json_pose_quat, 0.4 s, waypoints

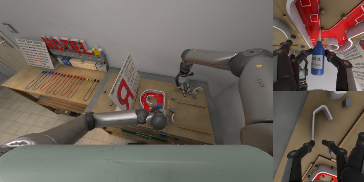R 619 -372 84, -4 -16 -99, -93 -35 9, 18, tips 0 -19 145, 23 102 129, 0 17 147, -23 101 131. L 395 -151 119, 60 -21 -78, 37 93 3, 27, tips 0 24 144, 23 -78 145, 0 -21 147, -23 -78 145. Base. Head 0 55. Camera 127 -2 729, 57 0 -82, 0 -100 0
{"right": {"position": [0.619, -0.372, 0.084], "rotation": [0.076, 0.820, -0.566, 0.028], "gripper": 0.018, "thumb": [0.000, -0.019, 0.145], "index": [0.023, 0.102, 0.129], "middle": [0.000, 0.017, 0.147], "ring": [-0.023, 0.101, 0.131]}, "left": {"position": [0.395, -0.151, 0.119], "rotation": [0.332, 0.181, 0.925, -0.050], "gripper": 0.027, "thumb": [0.000, 0.024, 0.144], "index": [0.023, -0.078, 0.145], "middle": [0.000, -0.021, 0.147], "ring": [-0.023, -0.078, 0.145]}, "base": [0.000, 0.000, 0.000], "head": [0.001, 0.961]}

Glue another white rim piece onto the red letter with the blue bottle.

{"right": {"position": [0.657, -0.426, 0.078], "rotation": [0.079, 0.773, -0.629, 0.028], "thumb": [0.000, -0.018, 0.145], "middle": [0.000, 0.016, 0.147], "ring": [-0.023, 0.104, 0.128]}, "left": {"position": [0.396, -0.152, 0.119], "rotation": [0.331, 0.182, 0.925, -0.051], "gripper": 0.013, "thumb": [0.000, 0.015, 0.142], "index": [0.023, -0.078, 0.144], "middle": [0.000, -0.008, 0.143]}}
